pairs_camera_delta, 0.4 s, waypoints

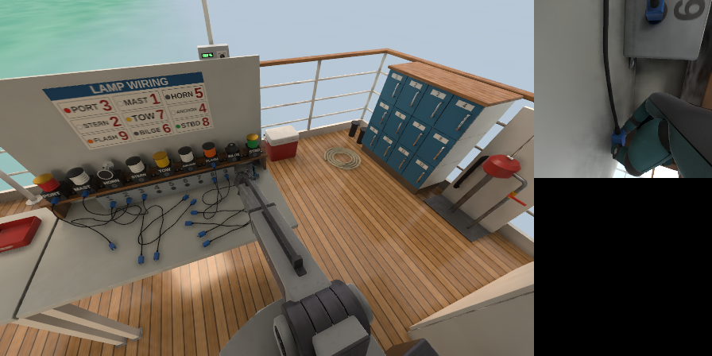R -62 -13 1178, 64 15 75, -56 -59 59, 0, tips 15 38 121, 16 62 122, 7 33 80, -8 29 72, -17 30 63. Base. Camera 836, 0 -71 -71

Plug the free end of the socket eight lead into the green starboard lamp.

position x=+8 y=-12 z=-49 rotation rx=+0.1 ry=-5.5 rz=-5.5 thumb thumb_x=+6 thumb_y=+35 thumb_z=-21 index index_x=+7 index_y=-37 index_z=-18 middle middle_x=+0 middle_y=-1 middle_z=-6 ring ring_x=+0 ring_y=-2 ring_z=-6 little little_x=+1 little_y=+0 little_z=-4 | base forward=+0 left=+0 turn_left=+0.0
